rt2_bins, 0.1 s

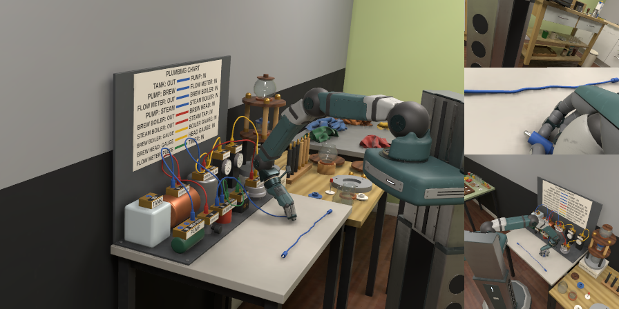R 220 -404 -4, -36 0 -93, 0 100 0, 2, tips 18 33 106, 19 57 108, 7 44 68. Base. Camera 965 1376 777, -26 -93 -27, -97 25 6

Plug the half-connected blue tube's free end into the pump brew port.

0 128 128 129 128 128 128 255 128 129 128 128 127 127 128 128 127 128 128 128
